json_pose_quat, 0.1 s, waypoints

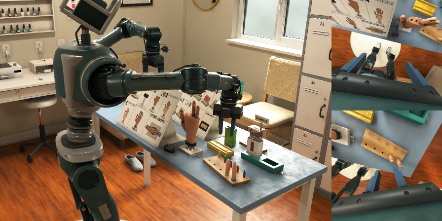R 523 -277 205, -1 -1 -100, 67 -75 0, 36. L 336 65 356, 0 0 -100, 21 -98 0, 110. Base. Camera -262 -1443 806, 38 86 -35, 92 -40 1
{"right": {"position": [0.523, -0.277, 0.205], "rotation": [0.001, 0.934, 0.357, -0.005], "gripper": 0.036}, "left": {"position": [0.336, 0.065, 0.356], "rotation": [0.000, 0.994, 0.107, -0.001], "gripper": 0.110}, "base": [0.000, 0.000, 0.000]}

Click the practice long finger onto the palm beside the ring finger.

{"right": {"position": [0.527, -0.322, 0.177], "rotation": [0.002, 0.845, 0.534, -0.005]}, "left": {"position": [0.336, 0.064, 0.356], "rotation": [0.001, 0.994, 0.105, 0.004]}}
